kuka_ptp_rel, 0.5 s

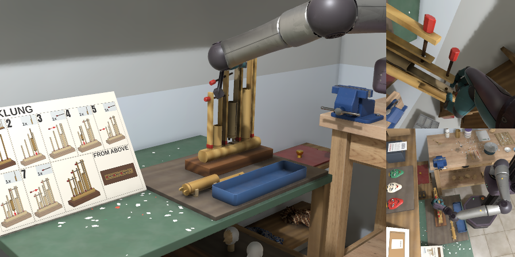R joints -77 90 -69 77 -13 47 26, 603 166 333, 11 -98 -17, 99 11 0, 7, tips 18 31 107, 18 61 109, 7 44 67, -10 41 59, -22 41 54. Torso joints 889. Camera -512 1214 537, 76 -60 -26, -61 -79 1

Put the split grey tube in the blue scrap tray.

PTP_REL {A1 -10.93, A2 -1.43, A3 1.38, A4 10.70, A5 0.71, A6 0.30, A7 2.73}
GRIP(0.0)
